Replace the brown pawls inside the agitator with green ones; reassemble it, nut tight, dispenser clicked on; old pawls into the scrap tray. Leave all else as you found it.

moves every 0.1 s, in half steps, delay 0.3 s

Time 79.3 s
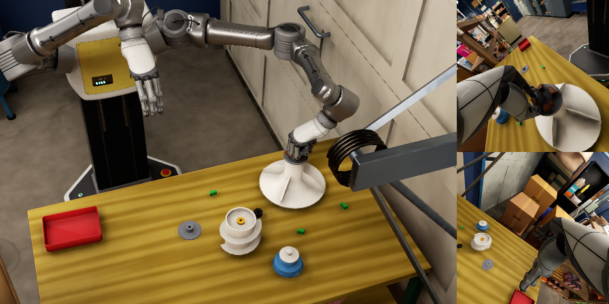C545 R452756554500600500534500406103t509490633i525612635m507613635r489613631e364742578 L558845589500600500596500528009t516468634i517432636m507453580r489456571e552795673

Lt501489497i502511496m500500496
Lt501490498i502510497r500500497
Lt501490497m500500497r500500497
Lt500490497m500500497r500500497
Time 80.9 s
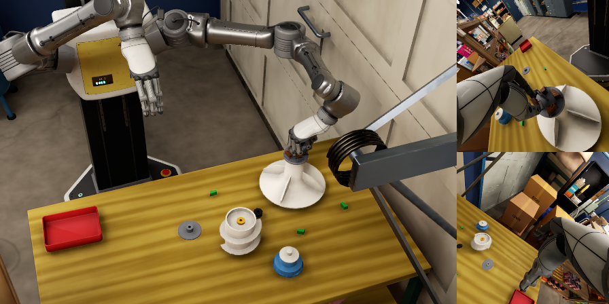C545 R452756554500600500534500406103t509490633i525612635m507613635r489613631e364742578 L557839588500600500596500530007t516466634i517433635m507452568r489454560e552793673

L390490476500486500500e500490500
L389496476500486500500
L389500474498486502500
L387504474498486502500
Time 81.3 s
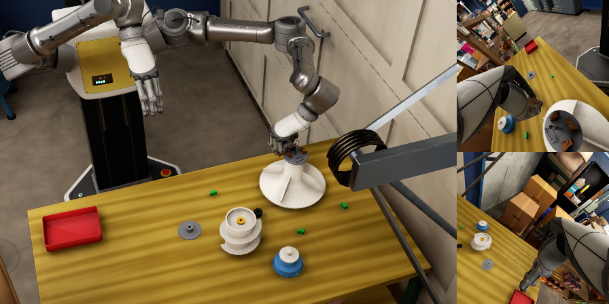C545 R452755554500600500534500406103t509490633i525612635m507613635r489613631e364742577 L538835584501600501593499538008t516466634i517433635m507452568r488454560e553790676

L387508474500486502500
L387510474500486502500
L387512474498486502500e490506459
L389512474498486500500e488500459
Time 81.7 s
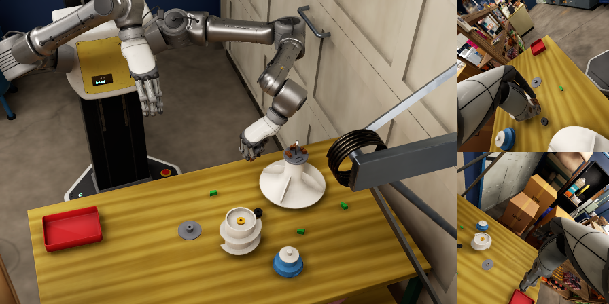C545 R452756554500600500534500406103t509490633i525612635m507613635r489613631e364742578 L516836578501600501589499546008t516466634i517433635m507452568r488454560e552790673

L389514476498486500500
L389516476498486502500
L389518474498486502500
L389518474498486500500
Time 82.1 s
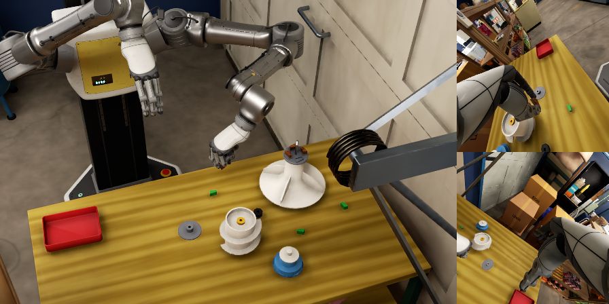C545 R452756554500600500534500406103t509490633i525612635m507613635r489613631e364742578 L496839574501600501584499554008t516466634i517433635m507452568r488454560e550790667

L387520474498486500500
L387520474498486500500
Re503504496 L389520474498486500500e456522424
L391522474498486502500e452526423
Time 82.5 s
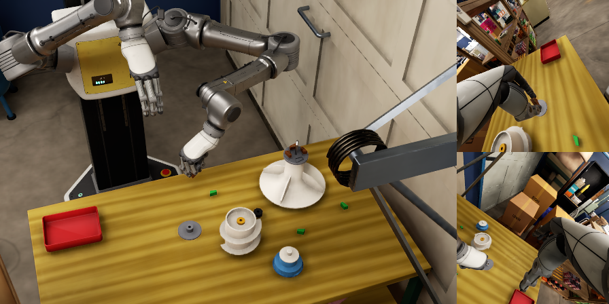C545 R452756554500600500534500406103t509490633i525612635m507613635r489613631e364742578 L471843568500600500578500563008t516466634i517433635m507452568r488454560e544794652

L389524474498486502500
L389526474498486500500
L391524473498486500500
L391526474498486500500
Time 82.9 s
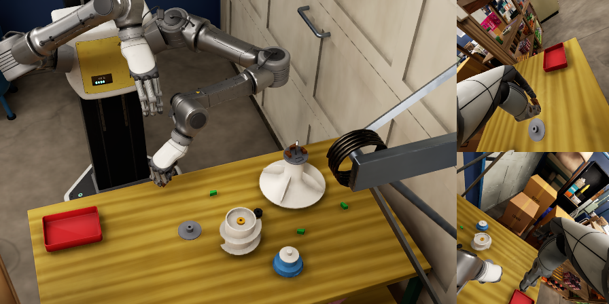C545 R452756554500600500534500406103t509490633i525612635m507613635r489613631e364742577 L451847563500600500572500569008t516466634i517433635m507452568r488454560e538797640

L391528474498484500500
L391528474498484500500
L391530474498486500500
L393530475498486500500e403532444
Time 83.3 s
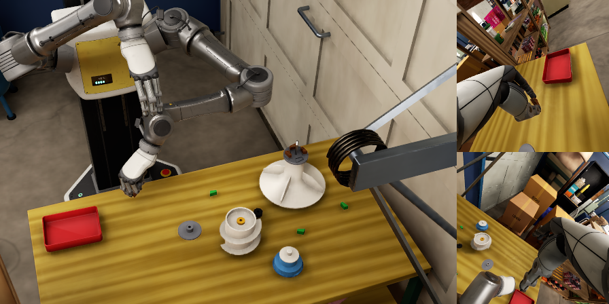C545 R452756554500600500534500406103t509490633i525612635m507613635r489613631e364742577 L429852558500600500565500576008t516466634i517433635m507452568r488454560e524804625

L395532475498486500500e403532452
L395534475496486499500e398530458
L395538475496486499500e397534465
L397538476498486502500e394532471
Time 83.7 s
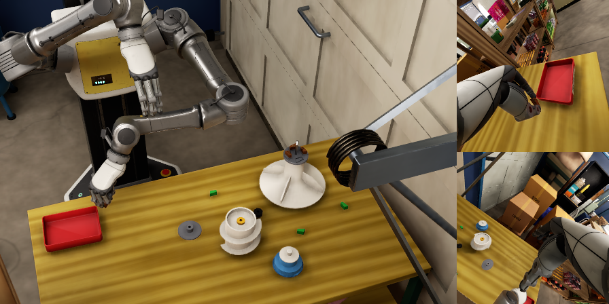C545 R451756554500600500534500406103t509490633i525612635m507613635r489613631e364742577 L405859552500600501556500583008t516466634i517433635m507452568r488454560e500812610

L409538478498486502500
L422536481496488499500
L443534487496490499500
L461526492498492500500
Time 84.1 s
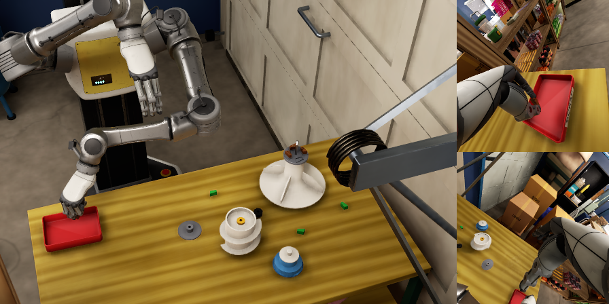C545 R451756554500600500534500406103t509490633i525612635m507613635r489613631e364742577 L386866548499600500549500587008t516466634i517433635m507452568r488454560e484816605

L482516497498494500500
hold
hold
hold
